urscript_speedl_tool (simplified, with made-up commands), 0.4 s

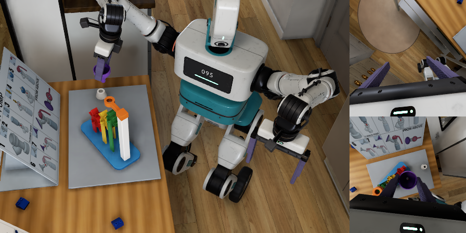R -210 1055 1111, -23 97 7, 25 -1 97, 59. L 328 1048 713, 0 100 0, -86 0 50, 128. Base. Camera 1352, 3 76 65, 100 -4 0

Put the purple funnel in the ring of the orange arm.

right: speedl(in_tool([-0.093, -0.208, -0.112, 0.20, 0.02, -0.82]), a=5)
right: rq_move(147)
left: speedl(in_tool([0.000, 0.000, 0.000, 0.00, 0.00, 0.00]), a=5)
left: rq_move(0)
set_base([0.000, 0.000, 0.000])
